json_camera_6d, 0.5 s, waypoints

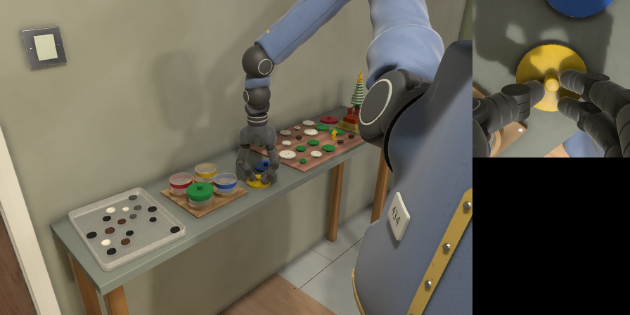R 69 56 1203, 4 90 44, 99 1 -11, 14, tips 0 -18 176, 15 18 178, -15 18 178. Base. Camera 612, -3 -90 -44
{"arm": {"position": [0.069, 0.056, 1.203], "rotation": [0.106, -0.446, 0.889, 0.994, 0.014, -0.111], "gripper": 0.014, "thumb": [0.000, -0.018, 0.176], "index": [0.015, 0.018, 0.178], "middle": [-0.015, 0.018, 0.178]}, "base": [0.000, 0.000, 0.000]}

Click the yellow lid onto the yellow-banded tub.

{"arm": {"position": [0.070, 0.061, 1.204], "rotation": [0.105, -0.447, 0.889, 0.994, 0.015, -0.110], "gripper": 0.008, "thumb": [0.000, -0.018, 0.176], "index": [0.015, 0.017, 0.178], "middle": [-0.015, 0.008, 0.178]}, "base": [0.000, 0.000, 0.000]}
